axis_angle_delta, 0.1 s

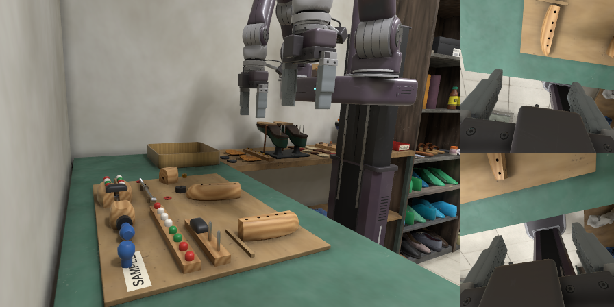R 353 13 247, 0 0 -100, 0 -100 0, 94. L 424 357 291, 0 0 -100, 0 -100 0, 94. Base. Camera 787 827 298, -40 -89 -19, -91 40 3

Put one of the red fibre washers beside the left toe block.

right position: -0.1 0.0 0.0
left position: -0.1 -0.1 0.1
base: 2.3 4.1 1.3
